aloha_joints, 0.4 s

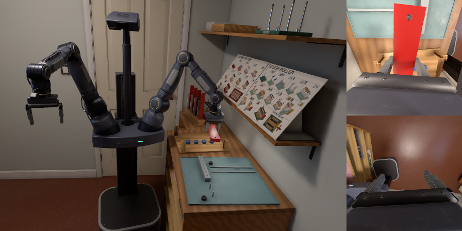R joints -11 1 -29 93 -19 81 -16, 363 -399 349, 0 0 -100, 0 -100 0, 110. L joints 40 8 -11 108 -14 49 -60, 272 509 186, 1 0 -100, -29 -96 -1, 58. Torso joints 575. Base. Camera 1384 -135 772, -88 29 -37, 29 95 7
[0.705, 0.136, -0.192, 1.877, -0.248, 0.861, -1.048, 0.52, -0.189, 0.018, -0.502, 1.618, -0.328, 1.408, -0.274, 1.00, 0.575, 0.000, 0.000, 0.000]

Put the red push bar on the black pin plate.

[0.844, -0.104, -0.331, 1.885, -0.187, 1.033, -1.353, 0.40, -0.189, 0.018, -0.502, 1.618, -0.328, 1.407, -0.274, 1.00, 0.575, 0.000, 0.000, 0.000]
